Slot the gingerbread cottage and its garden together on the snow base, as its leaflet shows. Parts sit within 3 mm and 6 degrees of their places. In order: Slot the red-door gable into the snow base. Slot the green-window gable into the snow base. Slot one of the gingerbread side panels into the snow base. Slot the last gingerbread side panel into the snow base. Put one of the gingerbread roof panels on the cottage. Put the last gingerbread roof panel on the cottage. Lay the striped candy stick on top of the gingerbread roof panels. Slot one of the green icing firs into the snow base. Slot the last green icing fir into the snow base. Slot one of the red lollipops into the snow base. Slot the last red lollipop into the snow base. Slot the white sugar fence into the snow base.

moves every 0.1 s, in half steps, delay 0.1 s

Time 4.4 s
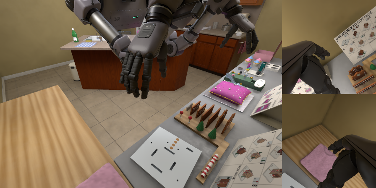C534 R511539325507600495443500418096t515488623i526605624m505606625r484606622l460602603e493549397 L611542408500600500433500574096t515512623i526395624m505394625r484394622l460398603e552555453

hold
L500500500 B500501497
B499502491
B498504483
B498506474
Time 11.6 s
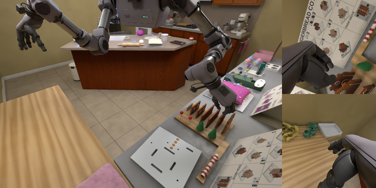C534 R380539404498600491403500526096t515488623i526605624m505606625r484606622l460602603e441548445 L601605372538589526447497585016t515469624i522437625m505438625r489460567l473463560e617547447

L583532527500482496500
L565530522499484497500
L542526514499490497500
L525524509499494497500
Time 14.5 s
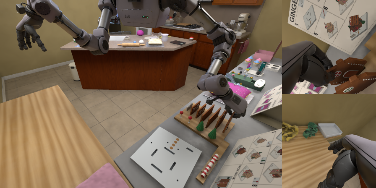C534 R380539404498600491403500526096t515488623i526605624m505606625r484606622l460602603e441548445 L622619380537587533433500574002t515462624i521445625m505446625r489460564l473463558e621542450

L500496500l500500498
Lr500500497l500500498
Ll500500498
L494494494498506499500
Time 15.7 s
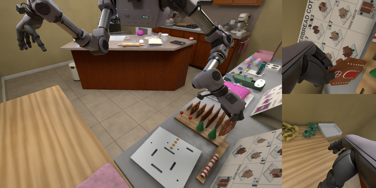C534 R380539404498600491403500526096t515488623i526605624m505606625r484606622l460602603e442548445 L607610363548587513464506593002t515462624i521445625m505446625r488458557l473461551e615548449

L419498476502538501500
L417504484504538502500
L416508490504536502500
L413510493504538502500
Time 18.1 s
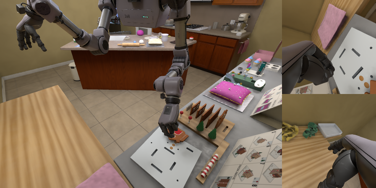C534 R380539404498600491403500526096t515488623i526605624m505606625r484606622l460602603e442548445 L535620348534589470569498572000t515455622i521448625m505452622r488457556l472460551e565578454

L499534511534494496500t500519503i501486501m500486502r500501506l500500506
L499536513534494496500m500485503r500501506l500501505
L499536513534494496500i501492501m500490502r500500504
L497538514534494496500m500495501
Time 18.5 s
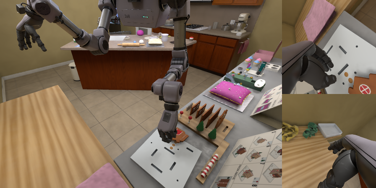C534 R380539404498600491403500526096t515488623i526605624m505606625r484606622l460602603e442548445 L535628351538592494565478573021t515471624i522435626m505436625r489459564l473462558e561578447

L499540515534494496500
L501538514534494496500
L501540514534494496500
L504536514529496498500
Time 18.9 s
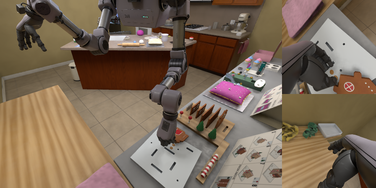C534 R380539404498600491403500526096t515488623i526605624m505606625r484606622l460602603e442548445 L536636356540589520561457567025t515474625i522433626m505433626r489460566l473462559e556577438

L506530515522496498500
L508520511513498498500
L503510506
hold
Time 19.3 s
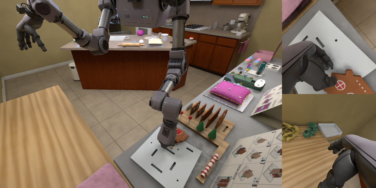C534 R380539404498600491403500526096t515488623i526605624m505606625r484606622l460602603e442548445 L537642359541585534559447561025t515474625i522433626m505433626r489460566l473462559e554575432

hold
L508504507
L516510516502498501500
L518510517
L513504514
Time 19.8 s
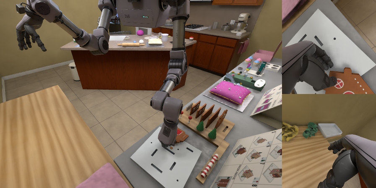C534 R380539404498600491403500526096t515488623i526605624m505606625r484606622l460602603e441548445 L538643360541585534558447561025t515474625i522433626m505433626r489460566l473462559e555576433

L509502512i500498500
L509502512
L506502506i500497500
hold
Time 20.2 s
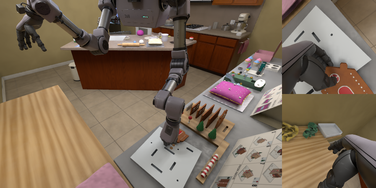C534 R380539404498600491403500526096t515488623i526605624m505606625r484606622l460602603e441548445 L541643363541585534558447562025t515474625i522434625m505433625r489460566l473462559e558576436

L502502501t500497500i500499501m500502500
Lt500494500i500502501m500505500
Li500503501m500505500
Lt500495500i500505500m500506500
Lt500495500i500505500m500506500
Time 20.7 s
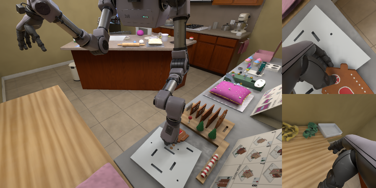C534 R380539404498600491403500526096t515488623i526605624m505606625r484606622l460602603e441548445 L541644363541585534558447562018t515469625i522436625m505437626r489460566l473462559e558576436

Lt500495500i499506500m500506500
Lt500499500i499505500m500500499
Lt501496498i500502499m500503498
Lt501488496i500504498m500506497r500500499l500500499
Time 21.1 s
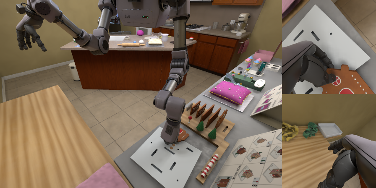C534 R380539404498600491403500526096t515488623i526605624m505606625r484606622l460602603e442548445 L541644363541585534558447561011t514467625i521441626m505440626r489460566l473462559e558576436

Lt502482494i500506497m500509497r500500497l500500497
Lt502481494i499508497m500510496
L500494500r500500497
L501488503r500500497l500500498
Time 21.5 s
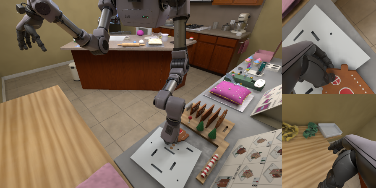C534 R380539404498600491403500526096t515488623i526605624m505606625r484606622l460602603e442548445 L541643363541584535558447561008t514465624i521442625m505441626r489460563l473462556e558576436

L506480506l500500498
L507478508r500500497l500500498
L504486505r500499497l500499498
L501494503
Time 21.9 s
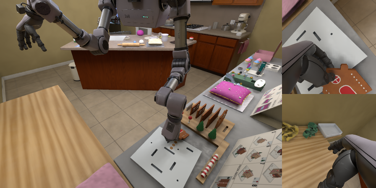C534 R380539404498600491403500526096t515488623i526605624m505606625r484606622l460602603e441548445 L542639364541585534558447562006t514464624i521443625m505442625r489459560l473462554e560576437

Lr500499498l500499498
L500500500
L500498500r500499498l500499498
L506486506
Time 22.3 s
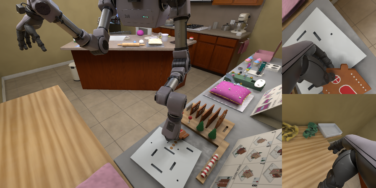C534 R380539404498600491403500526096t515488623i526605624m505606625r484606622l460602603e441548445 L542639364541585534558447561006t514464624i521443625m505443625r488458557l473461552e561576437

L513472514
L519464520
L523460524
L526462528500500500500
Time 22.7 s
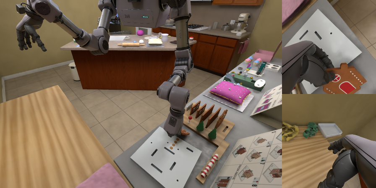C534 R380539404498600491403500526096t515488623i526605624m505606625r484606622l460602603e441548445 L545633368541585534558447562004t515463624i521444624m505444624r488458556l472460551e565576440

L526468528
L515474518t502484494i500506498m500505499r500499500l500499500
L506476506
L501470498
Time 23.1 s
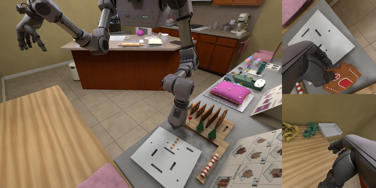C534 R380539404498600491403500526096t515488623i526605624m505606625r484606622l460602603e441548445 L549626372541585534558447562003t515463624i521444624m505445624r488457556l472460551e574575444

L501466498
L500476500
hold
hold
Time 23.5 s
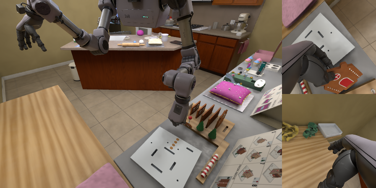C534 R380539404498600491403500526096t515488623i526605624m505606625r484606622l460602603e441548445 L549621372541585534558447562003t515463624i521444624m505445625r488457556l472459551e576574443

hold
L494490485492500507500
L488480473484502516500
L484476464478502520500
L481480460474502522500
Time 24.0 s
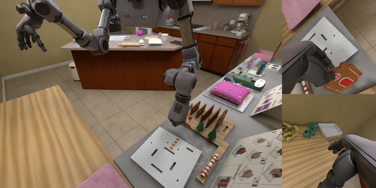C534 R380539404498600491403500526096t515488623i526605624m505606625r484606622l460602603e441548445 L548619369536589529562454564003t515463624i521444624m505445625r488457556l472459551e579573442

L477482458473502524500
L479482454473502524500t501484494
L478488453473502524500
L478494456472502526500
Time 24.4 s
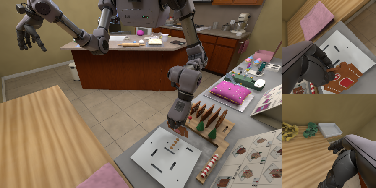C534 R380539404498600491403500526096t515488623i526605624m505606625r484606622l460602603e441548445 L543615359520597510568479570003t515463624i521444624m505445625r488457556l472459551e586570442

L479500459472502526500
L483506461473502524500
L486514472479502518500
L493522484487500511500
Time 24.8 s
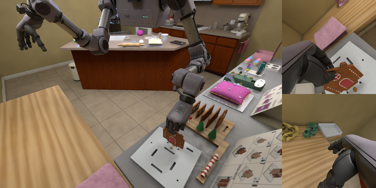C534 R380539404498600491403500526096t515488623i526605624m505606625r484606622l460602603e441548445 L537614349502599490571505570003t515463624i521444624m505445625r488457556l472459551e589568443

L497516494
L501506498497500501500
hold
hold
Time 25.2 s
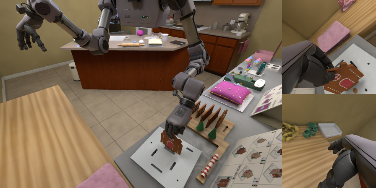C534 R380539404498600491403500526096t515488623i526605624m505606625r484606622l460602603e441548445 L536617347497599484571513569003t515463624i521444624m505445625r488457556l472459551e588569444

L500502500495498504500
L500504500493496505500
L501508503495498504500
L499510502
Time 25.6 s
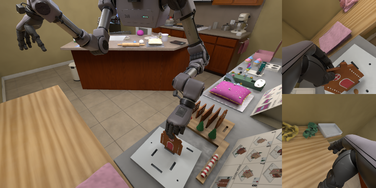C534 R380539404498600491403500526096t515488623i526605624m505606625r484606622l460602603e441548445 L536618347496598481570516570003t515463624i521444624m505445625r488457556l472459551e589569445

L500510500
L500508500
L501510503
L501508503
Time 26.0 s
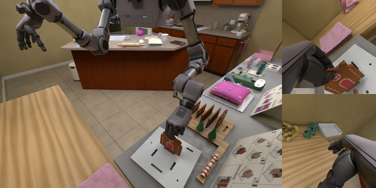C534 R380539404498600491403500526096t515488623i526605624m505606625r484606622l460602603e442548445 L536619346494598480569518570003t515462624i521444624m505444625r488457556l472459551e588569446

hold
L501508503
L501506503
L501498503
L501488503
L501488503
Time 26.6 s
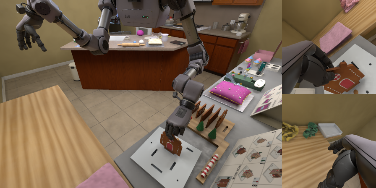C534 R380539404498600491403500526096t515488623i526605624m505606625r484606622l460602603e441548445 L536619346495598481569518570003t514462624i521443624m505444625r488457556l472459551e589569446

L500494500
hold
hold
L502502501497498501500
